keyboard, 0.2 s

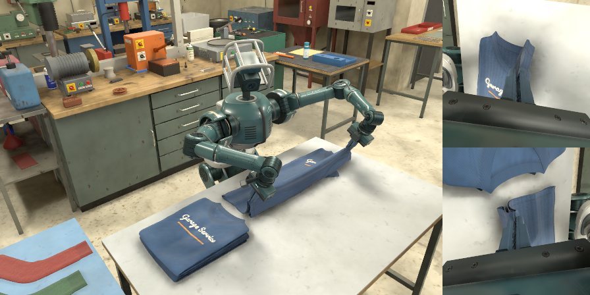R 89 825 1100, -28 89 37, -54 -46 70, 3. L 587 827 1484, -28 88 38, 54 47 -70, 4. Base. Camera 1724, -2 48 88, 100 4 0

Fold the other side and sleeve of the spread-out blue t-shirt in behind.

R> d5 f7 s6 i1 x3 L> d5 f6 s6 x4
